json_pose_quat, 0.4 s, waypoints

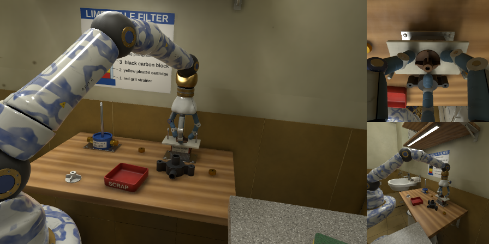R 524 -336 84, -1 0 -100, -67 -75 1, 47, tips 0 -31 147, 27 16 147, -27 16 147. Base. Camera -298 -274 414, 95 -7 -32, -5 -100 7
{"arm": {"position": [0.524, -0.336, 0.084], "rotation": [0.001, 0.934, -0.356, -0.007], "gripper": 0.047, "thumb": [0.000, -0.031, 0.147], "index": [0.027, 0.016, 0.147], "middle": [-0.027, 0.016, 0.147]}, "base": [0.000, 0.000, 0.000]}

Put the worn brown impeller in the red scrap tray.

{"arm": {"position": [0.524, -0.336, 0.083], "rotation": [0.001, 0.934, -0.357, -0.007], "index": [0.028, 0.016, 0.147]}, "base": [0.001, 0.000, 0.000]}
